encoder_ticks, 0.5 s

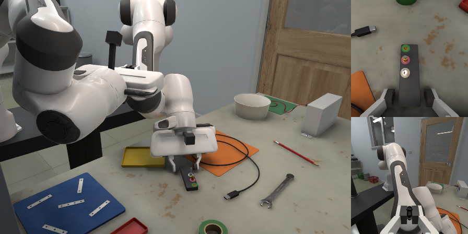R joints -147 -55 133 72 114 137 64, 668 -78 307, -56 82 9, 83 56 0, 7. L joints 32 52 0 89 75 -3 108, 749 41 16, 57 -30 -77, -47 -88 0, 46. Camera 1263 -412 499, -71 56 -43, 62 79 2
375,1417,3566,2863,3343,3607,2778,7,2410,2638,2050,3060,2904,2019,3276,46

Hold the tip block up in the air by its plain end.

376,1418,3566,2864,3343,3607,2778,0,2409,2633,2050,3064,2905,2019,3274,0
